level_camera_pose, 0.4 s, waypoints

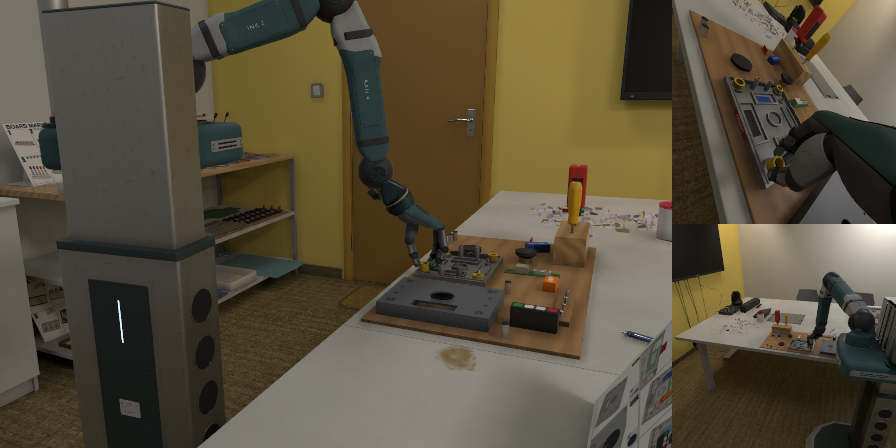R 194 365 1209, 0 100 -1, 100 0 10, 15, tips 14 30 124, 21 60 125, 4 59 126. Base. Camera 416, 0 22 97, 100 1 0
R549591552500600499600500510015t500500500i500500500m500500500 B500500500

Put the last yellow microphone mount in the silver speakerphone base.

R549592552501600498599499511000t500508498i499495498m500496498
